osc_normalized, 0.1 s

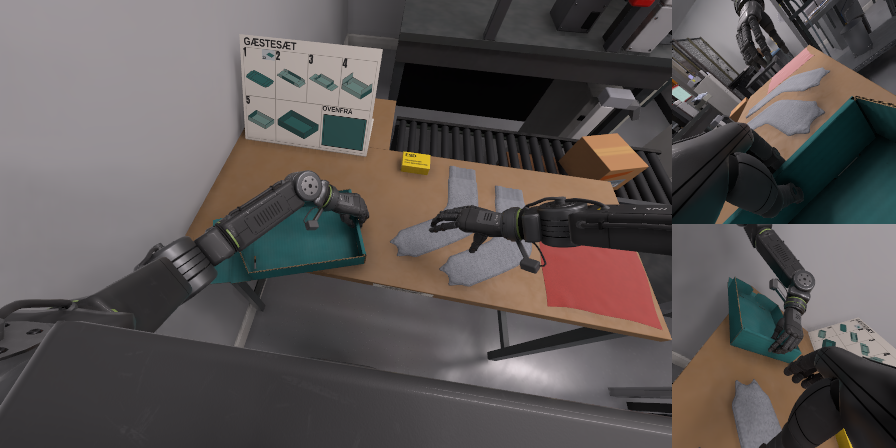R 452 -210 917, 7 19 -98, 34 92 21, 81, tips 12 -11 103, 18 89 104, 3 90 105, -11 91 102, -23 88 86. L 508 9 836, 3 -20 -98, -20 96 -21, 3, tips 14 -29 105, 18 -45 106, 5 -44 105, -10 -44 102, -23 -45 91. Base. Head 8 59. Camera 121 9 1474, 51 8 -86, 14 -99 0

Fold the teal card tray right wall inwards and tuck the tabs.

[0.000, 0.000, 0.000, 0.000, 0.000, 0.000, -1.00, 0.000, 0.000, 0.000, 0.000, 0.000, 0.000, 0.000, 0.000, 0.000, 0.000, 0.000, 0.000, 0.000, 0.000, 0.000, 0.073, 0.007, 0.000, -0.001, 0.000, 0.084, 1.00, 0.000, 0.000, 0.000, 0.000, 0.000, 0.000, 0.000, 0.000, 0.000, 0.000, 0.000, 0.000, 0.000, 0.000, 0.000, 0.000, 0.000, 0.000, 0.000, 0.000]
